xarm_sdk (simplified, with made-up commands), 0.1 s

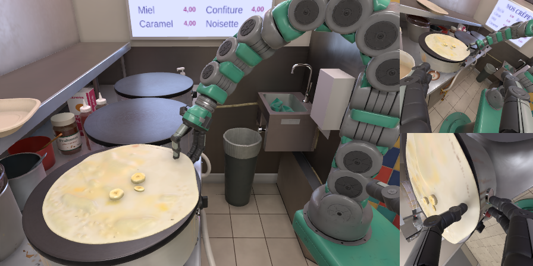R 490 -372 1059, 55 29 -78, -69 -37 -63, 39, tips 0 -6 144, 12 50 147, -12 50 147. L 408 112 1255, 22 -92 -32, -87 -34 37, 126, tips 0 75 145, 12 -74 147, -12 -74 147. Camera 573 250 1466, -20 -86 -47, -97 23 0
right.set_servo_cartesian([489.7, -372.0, 1059.4, -141.3, -0.2, -62.2])
right.set_gripper_position(260)
right.move_thumb(0.0, -6.2, 143.7)
right.move_index(11.5, 49.5, 146.9)
right.move_middle(-11.5, 49.5, 146.9)
left.set_servo_cartesian([408.0, 112.4, 1255.2, 131.2, -60.5, -23.9])
left.set_gripper_position(850)
left.move_thumb(0.0, 75.2, 145.4)
left.move_index(11.5, -74.1, 146.5)
left.move_middle(-11.5, -74.1, 146.5)

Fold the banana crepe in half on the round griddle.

right.set_servo_cartesian([478.4, -376.6, 1056.9, -137.0, -0.1, -62.2])
right.set_gripper_position(246)
right.move_thumb(0.0, -4.2, 143.0)
right.move_index(11.5, 49.9, 146.9)
right.move_middle(-11.5, 49.9, 146.9)
left.set_servo_cartesian([408.0, 112.3, 1255.2, 131.3, -60.5, -23.9])
